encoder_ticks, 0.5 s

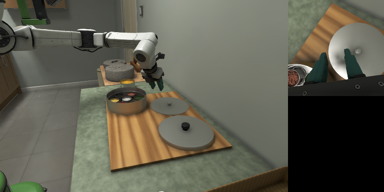R joints -47 83 90 86 -52 -87 95, 933 99 110, 37 36 -86, 70 -71 0, 37. Torso joints 385. Base. Camera 708 -684 429, 18 89 -41, 98 -20 -2
1516,2992,3068,3032,1456,1058,3128,37,385,0,0,2048

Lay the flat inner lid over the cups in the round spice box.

1600,2976,3124,3002,1627,1129,3090,37,385,0,0,2048
